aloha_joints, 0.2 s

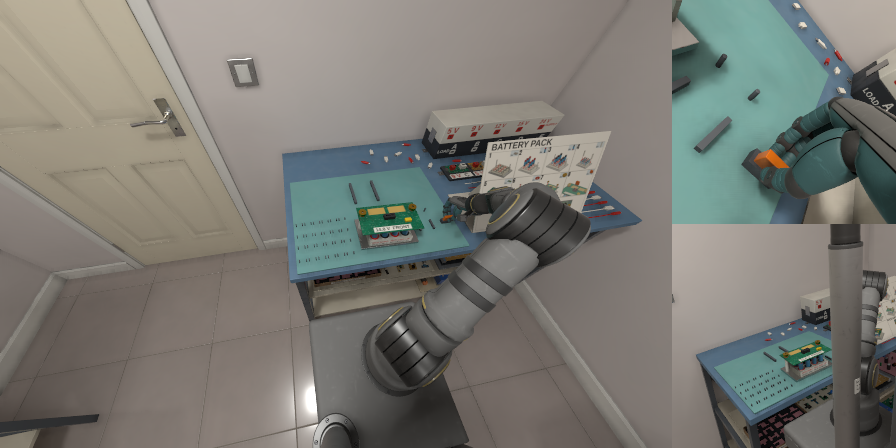R joints 64 36 15 94 40 33 -84, 434 -334 39, 0 0 -100, 100 1 0, 9, tips 13 28 104, 18 51 105, 3 49 105. Torso joints 487. Base. Camera 13 145 651, 60 -11 -80, -18 -98 0
[1.116, 0.637, 0.257, 1.648, 0.691, 0.582, -1.475, 0.11, 0.013, 0.028, 0.104, 0.018, 0.051, 0.105, 0.003, 0.049, 0.105, 0.487, 0.000, 0.000, 0.000]

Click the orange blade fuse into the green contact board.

[1.116, 0.637, 0.257, 1.648, 0.691, 0.582, -1.474, 0.02, 0.013, 0.031, 0.104, 0.018, 0.047, 0.105, 0.003, 0.046, 0.105, 0.487, 0.000, 0.000, 0.000]
